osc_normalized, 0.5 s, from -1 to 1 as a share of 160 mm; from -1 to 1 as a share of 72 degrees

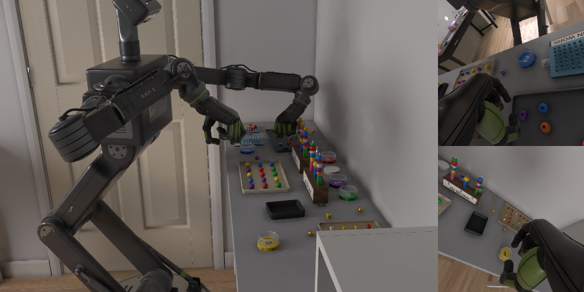R 390 -285 239, 0 1 -100, 99 16 0, 13, tips 17 27 106, 18 67 107, 7 44 74, -10 40 66, -21 39 60. L 474 350 48, 0 0 -100, 70 71 0, 11, tips 18 -28 107, 17 -65 108, 6 -43 74, -10 -40 66, -22 -39 59. Base. Camera 673 -1431 660, -24 91 -34, 97 24 -4

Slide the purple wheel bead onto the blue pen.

[0.000, 0.000, 0.000, 0.000, 0.000, 0.000, 0.73, 0.000, 0.000, 0.000, 0.000, 0.000, 0.000, 0.000, 0.000, 0.000, 0.000, 0.000, 0.000, 0.000, 0.000, 0.000, 0.014, 0.017, -0.165, 0.004, -0.006, 0.000, 0.77, 0.000, 0.000, 0.000, 0.000, 0.000, 0.000, 0.000, 0.000, 0.000, 0.000, 0.000, 0.000, 0.000, 0.000, 0.000, 0.000, 0.000, 0.000]
